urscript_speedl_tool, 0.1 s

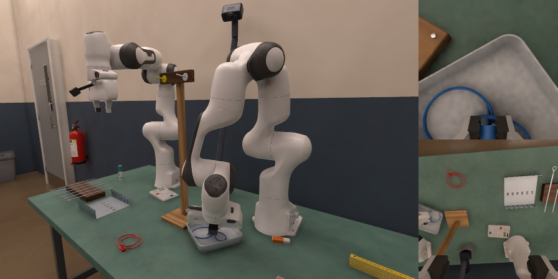R -418 33 919, 0 100 0, -72 0 69, 80. L 11 477 817, -1 81 59, 99 10 -11, 15. Camera 515, 0 17 99, 100 2 0

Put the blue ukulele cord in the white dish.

speedl(in_tool([0.000, 0.000, 0.000, 0.00, 0.00, 0.00]), a=5) # right
rq_move(0) # right
speedl(in_tool([-0.004, 0.001, -0.002, 0.00, 0.00, 0.00]), a=5) # left
rq_move(255) # left
